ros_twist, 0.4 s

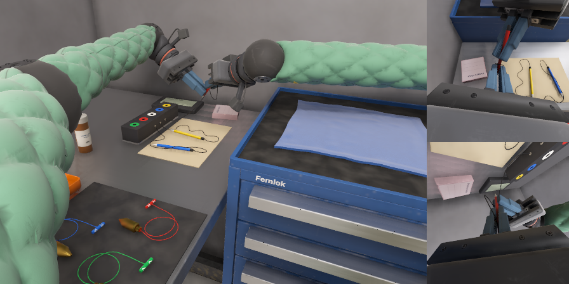R 944 -57 117, 84 29 -46, -20 95 23, 6. L 968 -39 95, -54 -61 -58, -66 74 -16, 6. Camera 201 173 347, 84 -27 -46, -30 -95 2

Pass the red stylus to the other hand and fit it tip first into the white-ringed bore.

right_twist: {linear: {x: 0.000, y: 0.001, z: 0.000}, angular: {x: 0.00, y: 0.00, z: 0.00}}
right_gripper: {position: 0.000}
left_twist: {linear: {x: 0.001, y: 0.001, z: 0.001}, angular: {x: 0.00, y: 0.00, z: -0.01}}
left_gripper: {position: 0.018}
